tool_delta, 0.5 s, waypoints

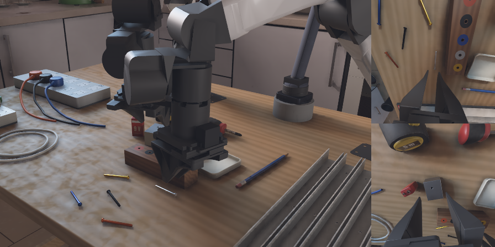R -67 321 767, 1 100 7, 92 1 -40, 57. L -24 332 561, -2 100 -3, 77 4 64, 22. Camera 377, 0 39 92, 100 0 0

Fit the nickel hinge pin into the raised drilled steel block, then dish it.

R498502526500499501500 L507504532499500499497
